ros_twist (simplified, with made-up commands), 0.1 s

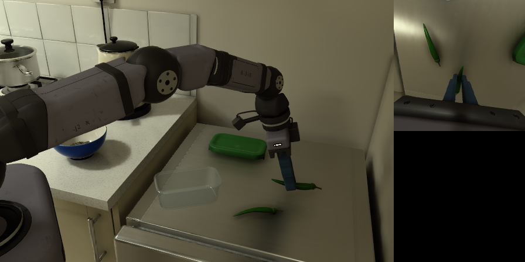R 698 91 43, 25 -17 -95, 61 79 2, 15. Camera 159 -477 598, 39 79 -48, 90 -44 0

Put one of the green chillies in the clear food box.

twist: {linear: {x: -0.138, y: 0.053, z: 0.124}, angular: {x: 0.01, y: 0.00, z: 0.23}}
gripper: {position: 0.013}
